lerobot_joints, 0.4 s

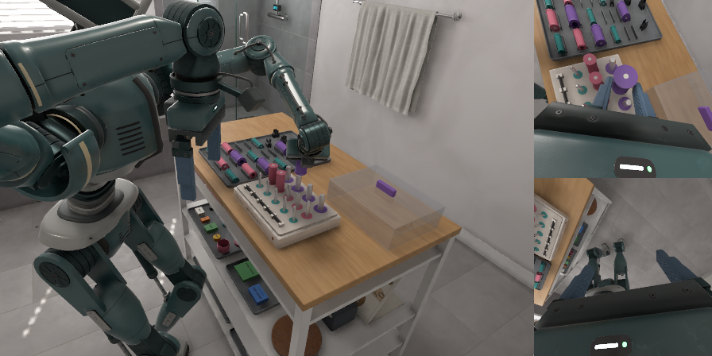R joints 147 52 -115 112 -51 98 -125, 349 -227 379, 0 0 -100, 0 -100 0, 110. L joints 108 14 -125 81 96 -107 157, 489 221 177, -12 70 -70, 98 18 1, 36. Torso joints 408. Base. Camera 518 -667 662, -12 84 -53, 98 18 5
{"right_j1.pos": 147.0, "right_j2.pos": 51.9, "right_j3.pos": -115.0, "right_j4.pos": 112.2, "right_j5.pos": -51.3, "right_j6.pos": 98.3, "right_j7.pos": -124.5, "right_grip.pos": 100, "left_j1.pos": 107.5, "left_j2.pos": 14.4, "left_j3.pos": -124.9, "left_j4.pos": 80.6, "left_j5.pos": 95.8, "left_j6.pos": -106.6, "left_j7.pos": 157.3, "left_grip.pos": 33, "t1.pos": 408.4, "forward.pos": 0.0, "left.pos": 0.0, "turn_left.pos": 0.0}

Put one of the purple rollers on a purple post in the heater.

{"right_j1.pos": 147.0, "right_j2.pos": 51.8, "right_j3.pos": -115.0, "right_j4.pos": 112.2, "right_j5.pos": -51.3, "right_j6.pos": 98.3, "right_j7.pos": -124.5, "right_grip.pos": 100, "left_j1.pos": 107.3, "left_j2.pos": 17.1, "left_j3.pos": -125.8, "left_j4.pos": 83.0, "left_j5.pos": 94.3, "left_j6.pos": -105.3, "left_j7.pos": 157.5, "left_grip.pos": 1, "t1.pos": 408.4, "forward.pos": -0.3, "left.pos": 0.0, "turn_left.pos": 0.0}
